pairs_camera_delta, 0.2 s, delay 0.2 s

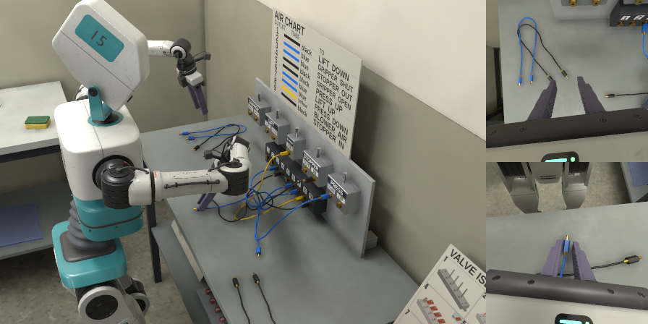R -143 148 1925, -50 77 40, -13 -52 84, 22. L -161 -208 2117, 23 75 62, 51 45 -73, 45. Base. Camera 2010, 1 -85 -52

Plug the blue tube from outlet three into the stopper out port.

R: position x=+0 y=+5 z=+3 rotation rx=+0.2 ry=+0.3 rz=-0.2 | L: position x=+0 y=+0 z=+0 | base forward=+0 left=+0 turn_left=+0.0
